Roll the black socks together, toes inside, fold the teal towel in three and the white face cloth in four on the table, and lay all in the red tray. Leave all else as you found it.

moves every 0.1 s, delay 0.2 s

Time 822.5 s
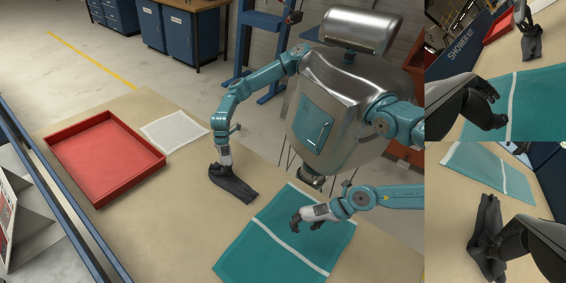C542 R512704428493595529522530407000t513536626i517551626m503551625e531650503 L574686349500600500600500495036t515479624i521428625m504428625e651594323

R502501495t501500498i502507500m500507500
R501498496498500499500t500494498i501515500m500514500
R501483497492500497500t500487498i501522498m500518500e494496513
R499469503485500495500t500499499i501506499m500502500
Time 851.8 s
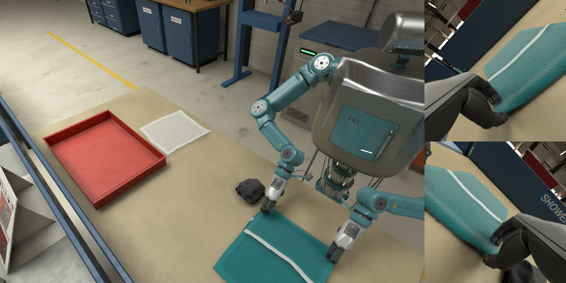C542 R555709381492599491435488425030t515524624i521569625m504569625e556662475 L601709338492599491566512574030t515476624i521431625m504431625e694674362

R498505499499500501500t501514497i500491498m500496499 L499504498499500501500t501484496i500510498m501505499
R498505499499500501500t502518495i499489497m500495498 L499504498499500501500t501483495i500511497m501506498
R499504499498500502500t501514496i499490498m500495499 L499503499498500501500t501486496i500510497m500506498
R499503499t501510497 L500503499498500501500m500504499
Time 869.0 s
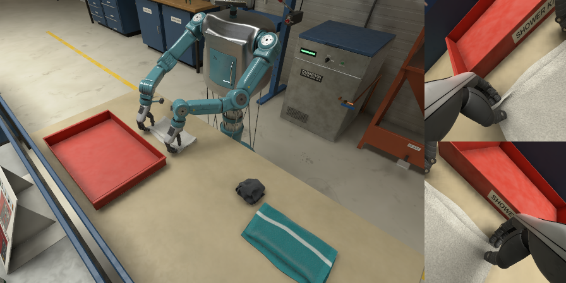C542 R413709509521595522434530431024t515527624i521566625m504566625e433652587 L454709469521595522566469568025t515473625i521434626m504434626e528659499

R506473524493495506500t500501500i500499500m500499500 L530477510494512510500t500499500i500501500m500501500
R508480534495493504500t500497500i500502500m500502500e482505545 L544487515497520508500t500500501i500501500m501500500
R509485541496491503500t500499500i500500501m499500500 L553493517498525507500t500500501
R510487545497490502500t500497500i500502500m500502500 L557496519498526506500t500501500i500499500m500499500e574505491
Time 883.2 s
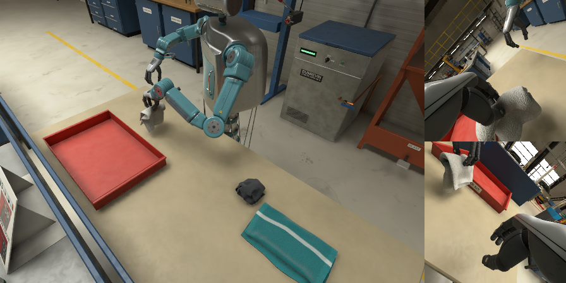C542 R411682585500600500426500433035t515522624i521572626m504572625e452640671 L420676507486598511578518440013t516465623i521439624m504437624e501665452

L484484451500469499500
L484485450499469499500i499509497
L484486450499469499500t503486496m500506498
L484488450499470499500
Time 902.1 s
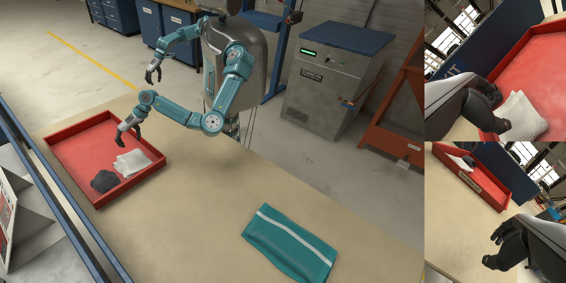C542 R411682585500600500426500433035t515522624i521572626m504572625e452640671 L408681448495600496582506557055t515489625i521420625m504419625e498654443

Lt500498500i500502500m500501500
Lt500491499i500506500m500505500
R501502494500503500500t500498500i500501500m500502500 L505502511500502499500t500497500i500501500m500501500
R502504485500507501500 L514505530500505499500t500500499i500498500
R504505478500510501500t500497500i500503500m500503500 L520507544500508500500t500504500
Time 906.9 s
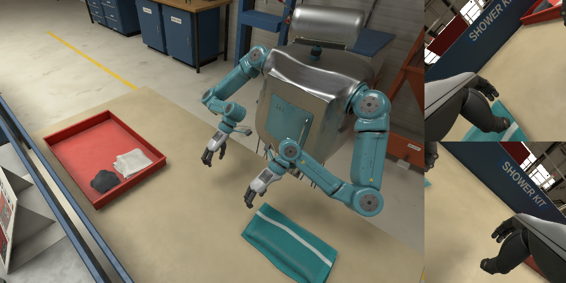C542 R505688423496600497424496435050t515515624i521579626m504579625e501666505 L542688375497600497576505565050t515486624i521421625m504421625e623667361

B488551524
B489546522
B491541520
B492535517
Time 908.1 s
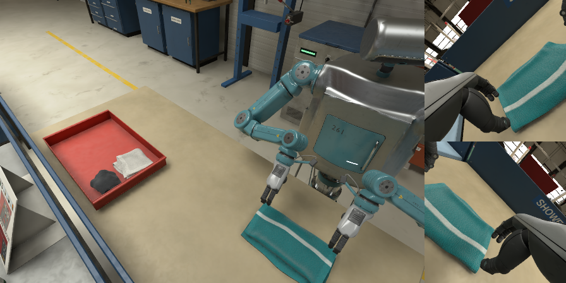C542 R554688381497600497435495424050t515515624i521579626m504579625e537666461 L598688340497600497565505576050t515486624i521421625m504421625e681667339

hold
R503518500497499503500 L501518501497499503500
R505537500494498505500 L502536503494498505500
R506543501492498506500 L503544504493498506500
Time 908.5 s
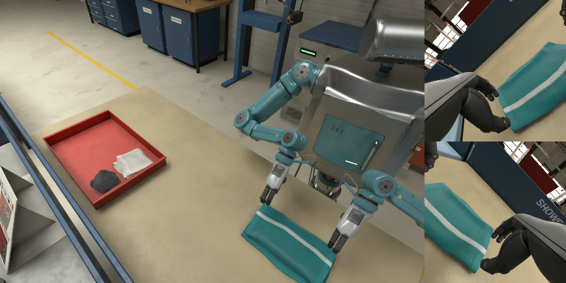C542 R553688381497600497435496424050t515515624i521579626m504579625e537666461 L597688340497600496565505576050t515486624i521421625m504421625e680667339

R506540501492499506500 L502541504493498506500
R504532501 L502532503495499504500
R502521500498499501500t500503500i500497500m500497500e503502506 L501521501t500496500i500503500m500503500e507502504
R500510499498499502500i500498500m500499500 L500511499498500502500i500502500m500501500
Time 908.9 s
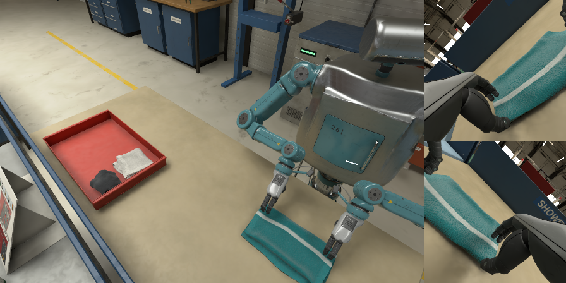C542 R555703380490599488437484424050t515515624i521579626m504579625e542671471 L598703341490599488562515577050t515486624i521421625m504421625e689672346

R498504498497500503500t501509499i500495499m500497499 L498504498497500503500t500491500i500505500m500502500
R497504498496500503500t501514498i500492499m500496499 L498504497496500503500t501486498i500508499m500504499
R497504497496500503500t501514498i500492499m500495499 L498505496496500503500t501486498i500508499m500505499
R497504497496500503500t501514497i499490498m500494499 L499504496496500503500t501484496i500511498m500507499
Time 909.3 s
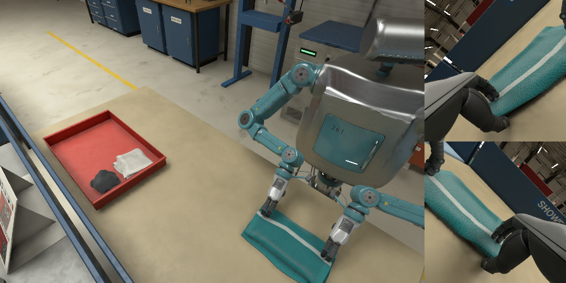C542 R556710380486598483439478424045t515517624i521577625m504577625e543672472 L598710341486597483561522576045t515483624i521424625m504422625e691673347

R498502498496500503500t501512497i499490498m500493499 L499503497496500503500t501488497i500509498m500507499
R498501498496500504500t501510498i500491498m500494499 L498502497496500503500t501490498i500509499
R498501498496500504500i500493499m500495500 L498501498496500503500t500493499i500507499m500505500
R498501497496500503500t500505499i500494499m500495500 L499501498496500503500t500494499i500506499m500505500
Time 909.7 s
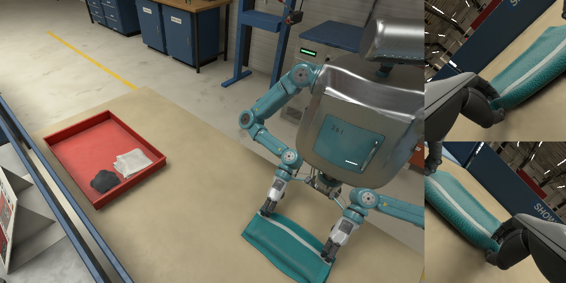C542 R554711379482596478440472425023t516532622i521568624m504571624e544672474 L597711340482596478560528575022t516467622i521433624m505429624e692673348

R498502498496500503500t500505499m500496500 L499502498496500503500t500493499i500507499m500505500
R498502498496500503500t500506499i500494499m500496500 L498502497496500503500t500493498m500505499
R498501498497500503500i500494499m500496500 L498501497497500503500t500492498i500507498m500505499
R498500498t500506498i500493498m500496499 L499501498498499501500i499508498
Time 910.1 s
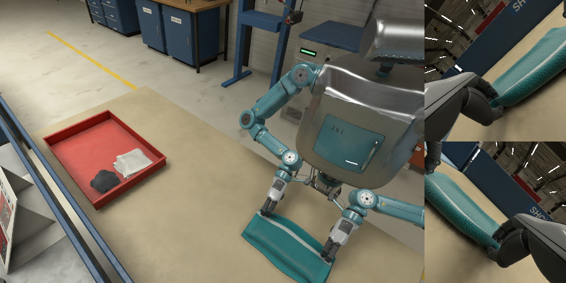C542 R554711378477593471442463428010t517539621i521562623m504565624e545673475 L596711338477593472559537572010t516462621i521438624m505435624e693674349

R498499499499500500500t500507498i500492498m500496499 L499500498t500492498m500504500
R498498499m500496499 L500498499500500500500t500491497m500504499
R499496499500501500500t500508498 L500496499i500509497m500505499
R498486497502502498500i499492498 L498486497502502498500t501490497
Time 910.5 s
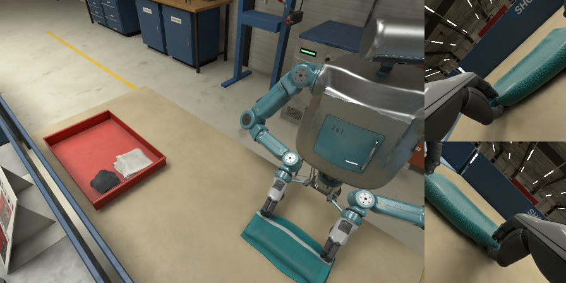C542 R553710377475591468443459429007t517539621i521561624m504562624e545673476 L595711338475591468557541571008t516461622i521439624m505437624e693675350

R496475495504504496500t500509497i499491497m501497499e493496485 L496475494504503496500e493490483
R495469493505504496500 L494469493505504496500m500504499
R495467493505503496500t501510497m500497499 L494467494505504496500t500490496i499510497
R495463494505502496500 L495463494505503496500t500489496m500504499
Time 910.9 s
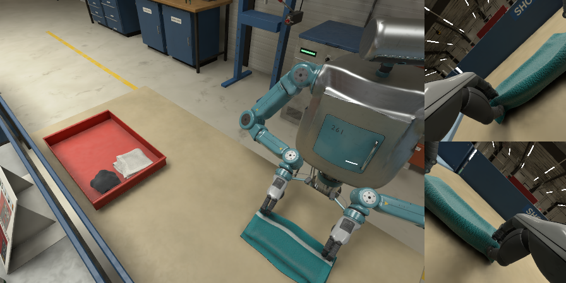C542 R552705376476593471439463430006t516539622i521560624m504560624e544672473 L595705337476593472560537571007t517461622i521439624m505439624e692672346

R494459495505502497500 L495458494504501496500
R494456495504501497500i500491497m500496499e489488474 L495455494504500496500i500510497m500504499e477486483
R495454494503500497500e488485472 L495454495504500497500e475484483
R495453494503500497500t501511496e490484470 L495454495503500497500i500510497e473484484
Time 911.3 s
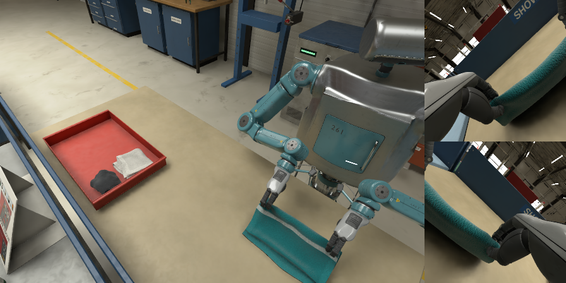C542 R550689374481596479435472430006t516540622i521560624m504560624e541670463 L592689334481596479565528571006t516461622i520440625m504440624e686668339

R496457495504500497500i499491497e492484470 L495457495503500497500t500487496i500510497m500504499
R497473497 L497472497502500498500
R499490499 Li499510496m500504498
R500499500i500491497 Lt500486495i499511496m500505498
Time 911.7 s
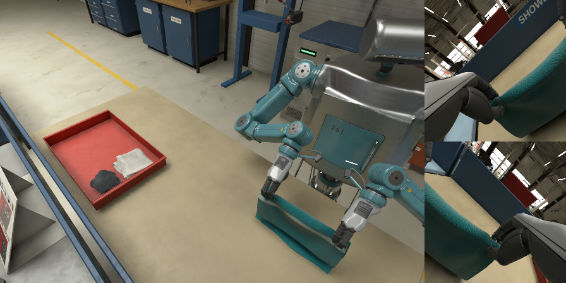C542 R548669372485598484434478428005t516539622i521560624m504559624e537663451 L591670332485598484566522572006t517462623i521441625m504441624e675661333

hold
hold
hold
L499500500
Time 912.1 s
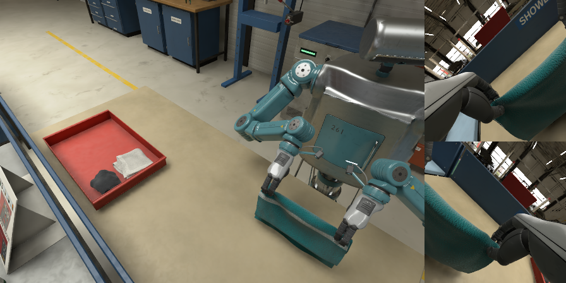C542 R548667371486598485434479428005t516539622i521559624m504559624e536662449 L590667332486598485566521572006t516461623i521441625m504441625e673660332

R499500500 L498500499
hold
hold
hold
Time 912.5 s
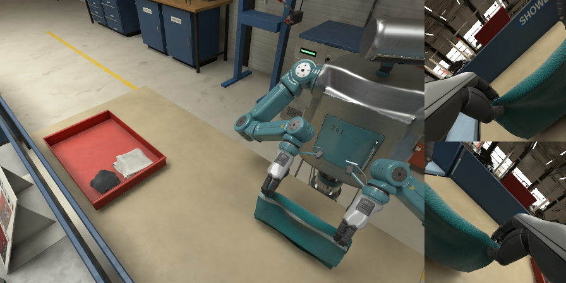C542 R548667371486598485434479428005t516539622i522559624m504559624e536662449 L590667332486598485566521572006t516461623i521441625m504441625e673660332

hold
hold
hold
hold
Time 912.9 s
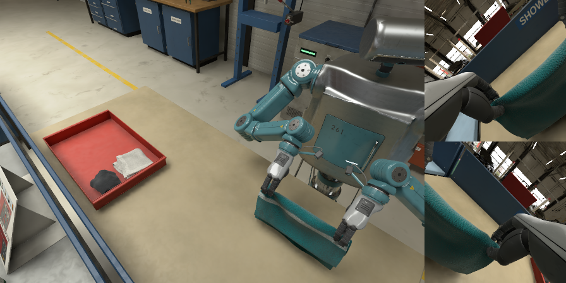C542 R547667371486598485434479428005t516539622i522559624m504559624e536662449 L590667332486598485566521572006t516461623i521441625m504441625e673660332

hold
hold
B500499500
B500496500
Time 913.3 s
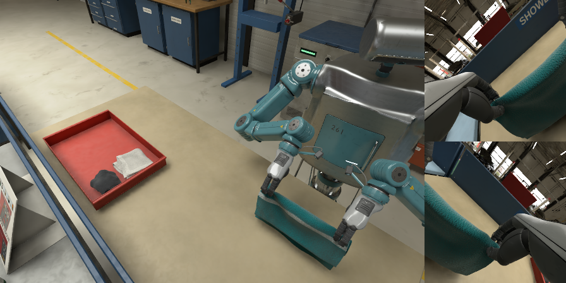C542 R547667371485598485434479428005t516539622i522559624m504559624e536662449 L590667332486598485566521572006t516461623i521441625m504441625e673660332

R500500500 B500492500
B499487500
B499482500
L500500501 B499477500
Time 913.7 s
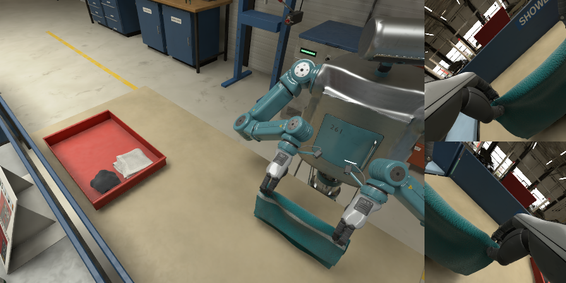C542 R546667372485598485434479428005t516539622i522559624m504559624e535662450 L589667333486598485566521572006t516461623i521441625m504441625e672660333

B498472499
B498467499
B498463500
B498459500
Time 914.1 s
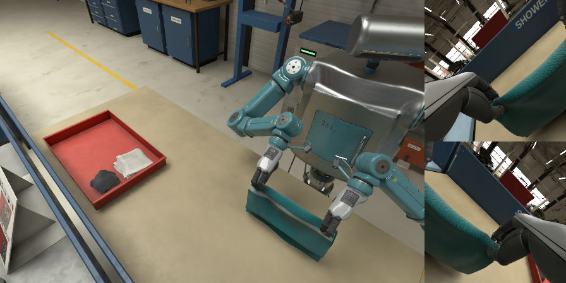C542 R539667379485598485434479428005t516539622i522559624m504559624e528662457 L581667340486598485566521572006t516461623i521441625m504441625e664660340

B497455500
B497451500
B497448499
B497445499
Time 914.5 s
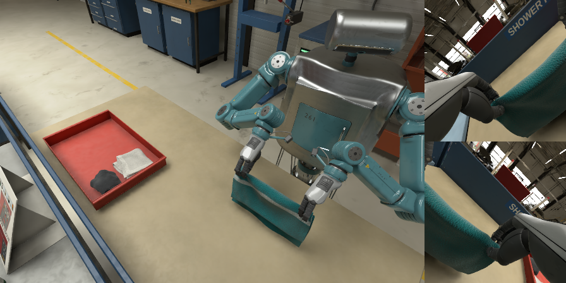C542 R526667392485598485434479428005t516539622i522559624m504559624e515662470 L568667353486598485566521572006t516461623i521441625m504441625e651660353

B497442499
B496438500
B496436500
B496434499
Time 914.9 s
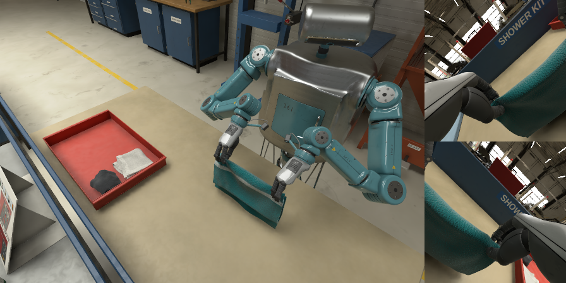C542 R508667410485598485433479428005t516539622i522559624m504559624e497662488 L550667370486598485567521572006t516461623i521441625m504441625e633660370

B496432499
B496431499
B496430500
R500500500 B496429500
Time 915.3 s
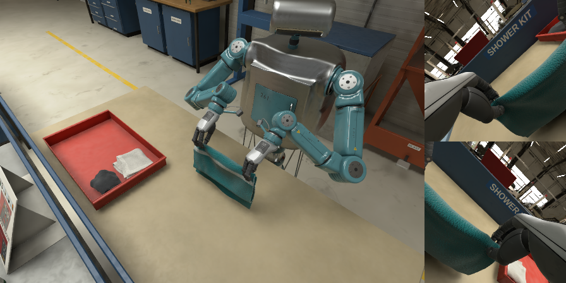C542 R486667431485598485433479429005t516539622i522559624m504559624e475662509 L529667391486598485567521572006t516461623i521441625m504441625e612660391

B496428499
B496428499
B496428499
B496429499
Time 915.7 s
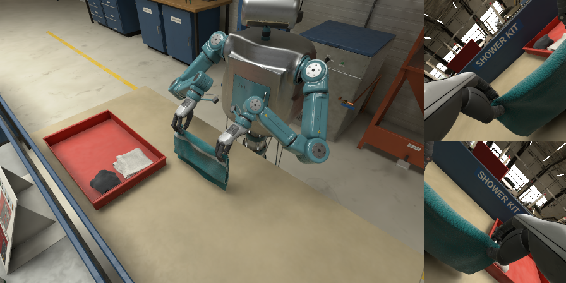C542 R463667454485598485433479429005t516539622i522559624m504559624e452662532 L505667414486598485567521571006t516461623i521441625m504441625e588660414

B496430500
B496431500
B496432499
B496434499
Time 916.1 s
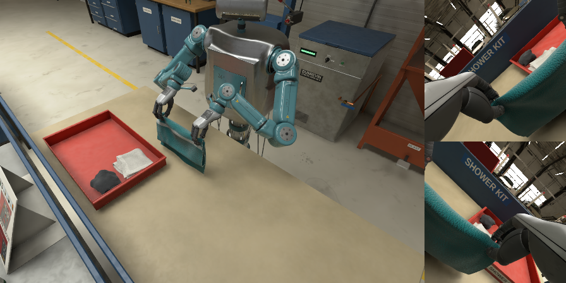C542 R443667474485598485433479429005t516539622i522559624m504559624e429662555 L485667434486598485567521571006t516461623i521441625m504441625e565660436

B496437499
B497440500
B497443500
B497445499
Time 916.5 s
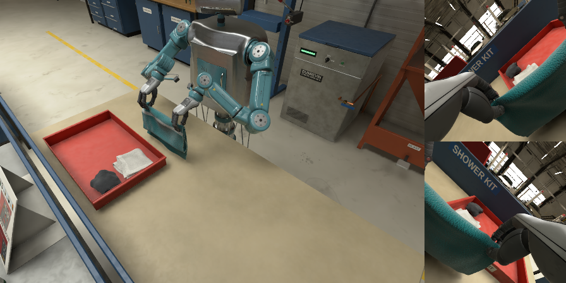C542 R418667498485598485433479429005t516539622i522559624m504559624e408662576 L460667458486598485567521571006t516461623i521441625m504441625e544660457

B497449499
B497453500
B497456500
B498460500
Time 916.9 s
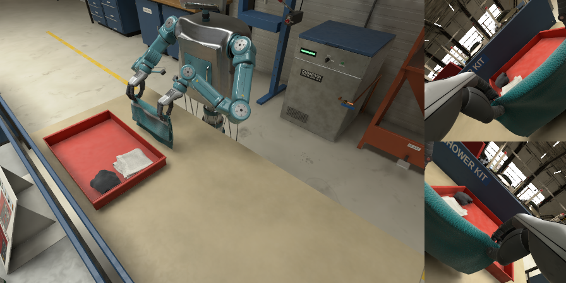C542 R401667516485598485433479429005t516539622i522559624m504559624e391662594 L442667476486598485567521571006t516461623i521441625m504441625e526660475

B498465500
B498469499
B499474499
B499479500
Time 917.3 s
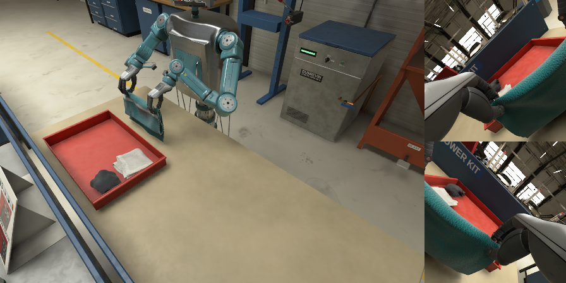C542 R388667528485598485433479429005t516539622i522559624m504559624e378662606 L430667489486598485567521571006t516461623i521441625m504441625e513660487

B499483500
B499488500
B500493500
hold
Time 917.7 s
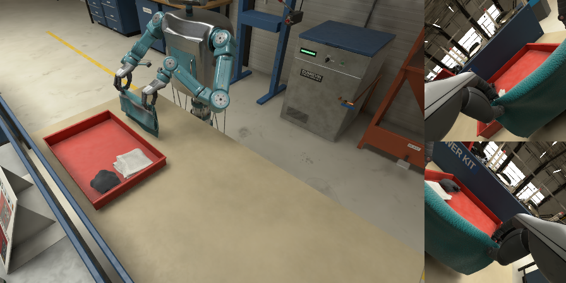C542 R380667536485598485433479429005t516539622i522559624m504559624e370662614 L422667496486598485567521571006t516461623i521441625m504441625e505660495

hold
hold
hold
hold
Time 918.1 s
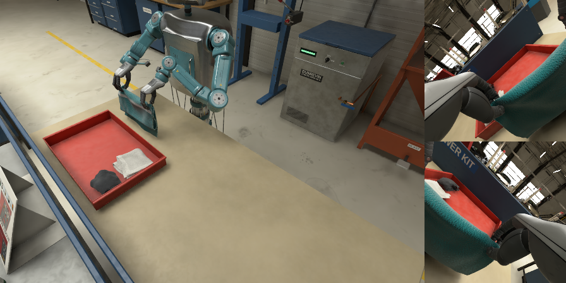C542 R379667537485598485433479429005t516539622i522559624m504559624e369662615 L421667497486598485567521571006t516461623i521441625m504441625e504660496

hold
hold
hold
hold
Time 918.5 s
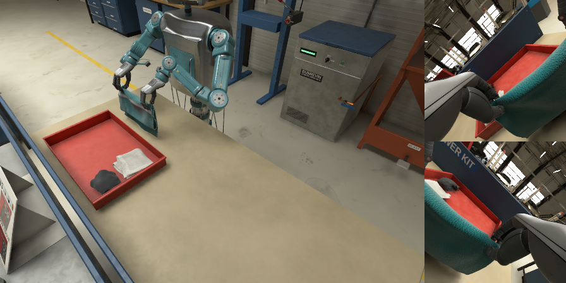C542 R379667537485598485433479429005t516539622i522559624m504559624e369662615 L421667497486598485567521571006t516461623i521441625m504441625e504660496

hold
hold
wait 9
R487490493499500501500 L487490492499500501500
R474480485498501502500 L473480485498501502500
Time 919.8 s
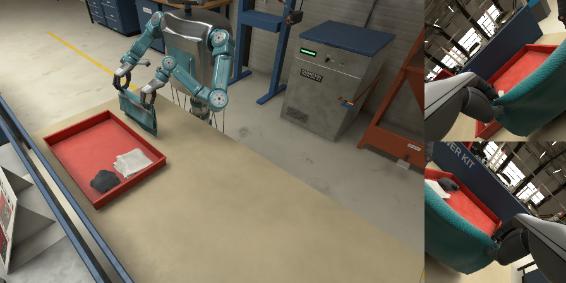C542 R379667537485598485433479429005t516539622i522559624m504559624e369662615 L421667497486598485567521571006t516461623i521441625m504441625e504660496

R468478481497501502500 L467478480497501502500
R468482478497501502500 L467481477497501503500
R467488473497500503500i499491497 L466487473497501503500
R465494468497500503500 L465494468497500503500
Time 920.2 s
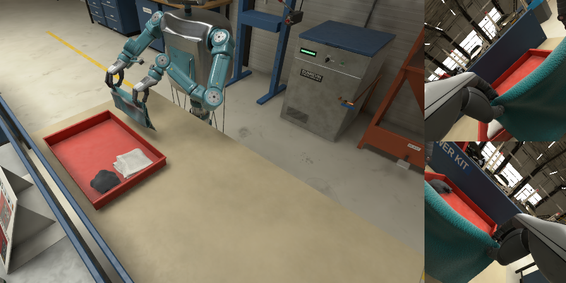C542 R370661531483597483432476430005t516539622i522559624m504559624e366658612 L412661491484597483567524570006t517461623i521441625m504441625e496656494

R464499465497500503500e496489489 L464499464497500504500i500512496e484488498
R463501463496500503500e498488486 L464501463497500504500
R464501462496500503500e500489484 L464501462497500504500
R464501462496500503500 L463501462496501503500t500486495m500505498
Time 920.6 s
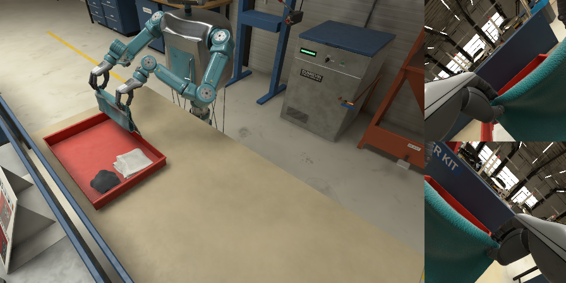C542 R355657518479596480433471431005t516539622i521559624m504559624e365653607 L397657478480596479567529569005t517461623i521440625m504441625e488651493

R463501463496500504500 L463502462496501503500
R463501463496500504500 L463502463497500504500
R464502462497500503500 L463501463497500504500
R465503463497500503500 L464502463496500504500
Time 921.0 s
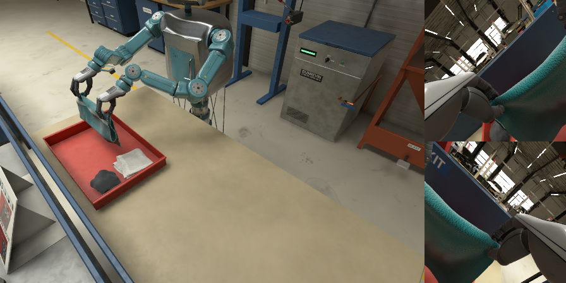C542 R339658502476594475434465433005t516539622i521559624m504559624e365647599 L381658461476594475566534567005t517461623i521440625m504441625e478645495

R470505469497500503500 L470505469
R477509476497500503500 L477509476497500503500
R487517486 L487517486
R496527496 L496527496e492499508
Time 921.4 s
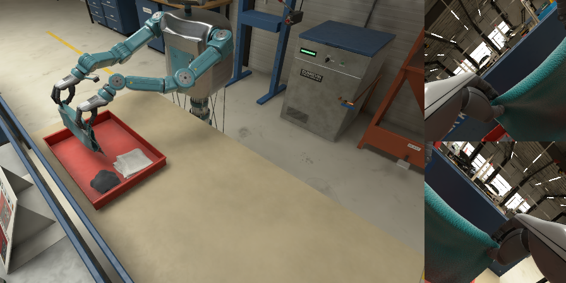C542 R324659486472592472436461434005t516539622i521559624m504559624e370639586 L366659446473592472564539566005t517461623i521440625m504441625e463634500

R504533503 L504532503e505513500
R508533508 L508533507500500500500e513522496
R512530512500500499500 L512531512501500499500
R515528515502499498500 L515528515502500498500
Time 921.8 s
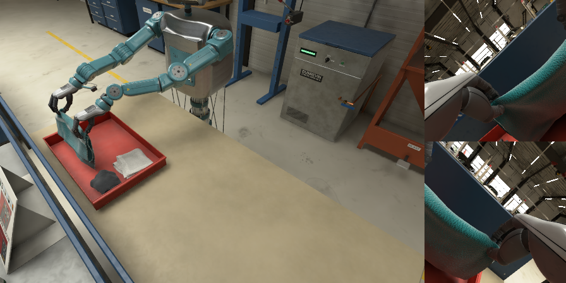C542 R322669483471591471436459435005t515539622i521559624m504559624e373640583 L363669443471591470564542565005t517460623i522440625m504441625e459632504

R516526517502500498500e497519519 L516525516502500498500
R517526517502500498500e498518519 L517525517502500498500
R516526518503500498500 L517526517502500498500
R516526517503500497500 L517526517503500498500
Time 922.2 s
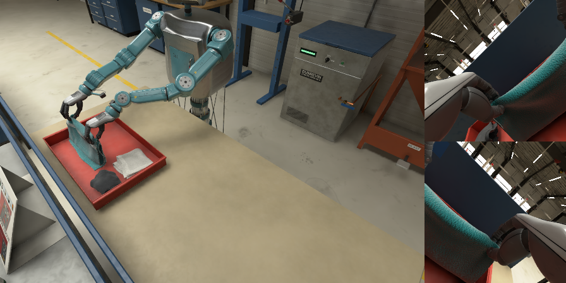C542 R328681489473592472436461434005t515539622i521559624m504559624e373649591 L369681449473592472564539566005t517461623i522440625m504441625e467643502

R517525517502500497500 L517525517503500497500
R517525517502500497500 L517525517503500497500
R516523516503500497500 L515523516503500497500
R514521514504500497500 L514521514503500497500m501506498
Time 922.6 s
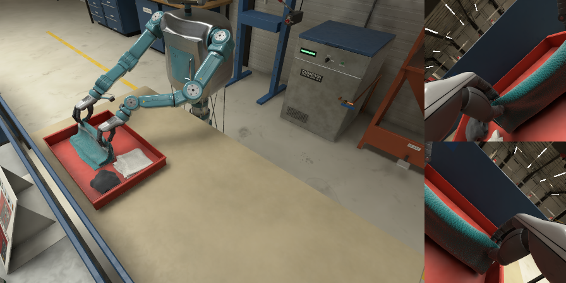C542 R335693497476594475434466433005t515539622i521559624m504559624e373657598 L376693457476594475566534567005t517461623i521440625m504441625e475653502

R512517513505500496500 L513518512504500496500
R511515511505500495500 L511515511505500495500
R510513510505500495500i499491497m501496499 L509513511506500494500i499512496
R509513510506500494500 L509513510506500494500t500485495
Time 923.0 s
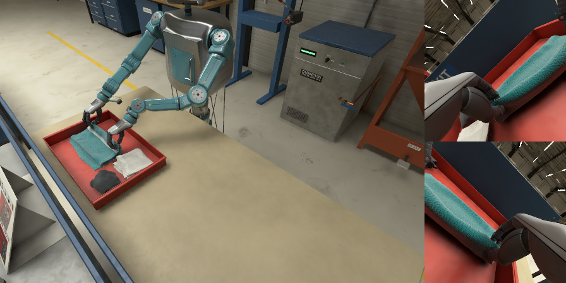C542 R341702504481596480433472431005t515539622i521559624m504559624e375662603 L383702463481596480567528569005t517461623i522441625m505442625e481658503

R506509507504499496500 L507509507504500496500t500484494i499512496
Rt501513496
R501500500i500491497
hold
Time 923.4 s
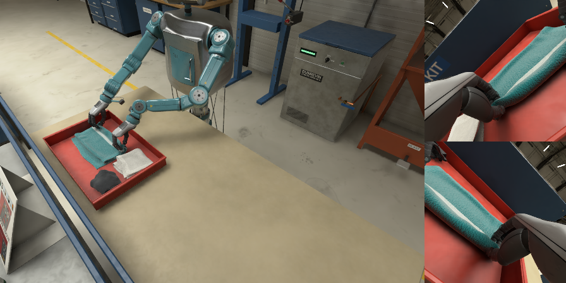C542 R345707508488598487431482430005t515539623i521558624m505559624e375663605 L387707468488598487569518571005t517462624i521442625m505442625e482659503

Rt502513495i499490497m500495498
hold
Rt502514495
R501500500
Ri500490497
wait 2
R499500499t502514495 L499500499t500484494
Rt501508497i499495498m500498499 Lt499490496i499508497m500503498
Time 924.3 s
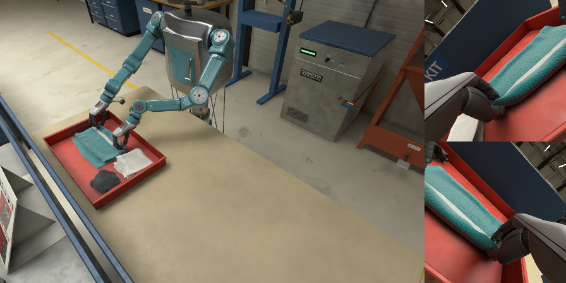C542 R346707508488598487432482429005t515538623i521558625m504558624e375663605 L387707468488598487569517571005t517462624i521442625m505442625e482659503

R499499498t501494500i499505500m500506501 L499499499t499504500i500497500m499495500
R498499498t500494501i500504501m500503501 L498499499t498505500i500498500m499497500
R498499498t501488501i500510501m500509501 L498499498t498511501i500492500m500491501
R498497498t500493501i500505500m500503500 L498497498t498506501i500496500m500497501
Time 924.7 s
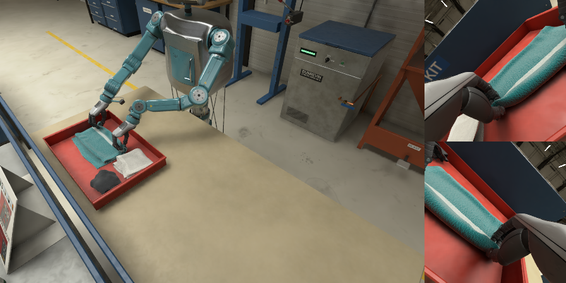C542 R345707508488598487432482429010t515536623i521560625m504561625e375663604 L387707467488599488569517571010t516464624i521440625m504440625e482659503

R498485498501501499500t500491500i500507500m500507500 L498485498501500499500t499510500i500492500m500493500
R498472498502501498500t500498500i500501500m500501500 L498472498502500498500t500502500i500498500m500499500
R498466498503500497500t500494500i500506500m500506500e489484493 L498466497502500498500t500505500i500494500m500494500
R498465499503500497500t500498500i500502500m500502500 L499466498503500498500t501500500i500499500m500498500
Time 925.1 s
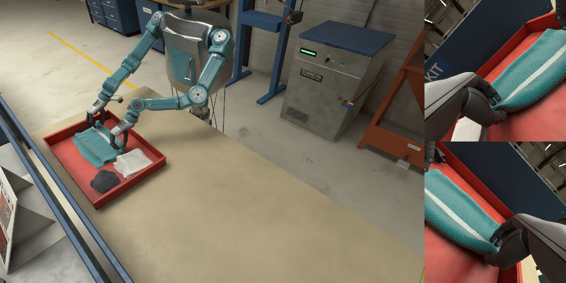C542 R345702507489599488431484430027t515526624i521568625m504567625e375662603 L386702467489599488569516571026t515474625i521433625m504433625e480658502

R502467502503500498500t500493500i500507500m500507500 L502467502503500497500t500506500i500494500m500493500
R507470507502500498500t500498500i500502500m500502500 L507470508502500497500t500501500i500499500m500499500
R516474517502500497500t500493500i500507500m500507500 L516473517502500498500t500507500i500494500m500494500
R523476525503500498500t500498500i500502500m500502500 L524477524503500498500t500502500i500499500m500499500
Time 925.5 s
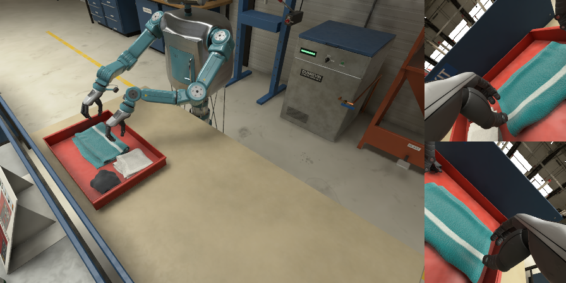C542 R345688507492599492430489429037t515521624i521573625m504573625e371656601 L386688467492599492569511571034t515478625i521429625m504428625e479652499

R529478529503500498500t500493500i500507500m500507500 L529479529503500497500t500507500i500493500m500493500e520502491
R530480530503500497500t500498500i500501500m500502500 L530479530503500497500t500501500i500499500m500499500
R531481531503500497500t500493500i500506500m500507500e495502513 L530480531503500497500t500506500i500494500m500494500
R531480532503500497500t500498500i500501500m500501500 L531480532503500497500t500501500i500499500m500499500
